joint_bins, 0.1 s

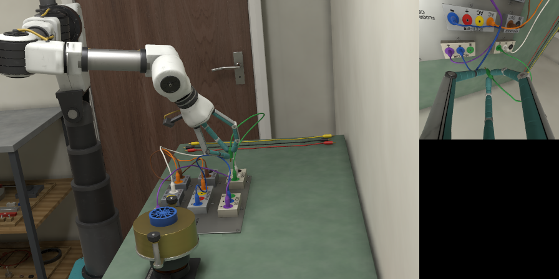R joints 83 92 -93 102 110 -52 -54, 518 -519 154, 42 38 -83, 45 70 55, 12, tips 0 -15 199, 9 5 198, -11 5 198. Torso joints 458. Base. Camera 515 -1955 664, -3 95 -31, 99 0 -11

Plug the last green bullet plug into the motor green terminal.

122 126 124 122 140 136 113 0 128 128 128 128 128 128 128 128 128 128 128 128 128
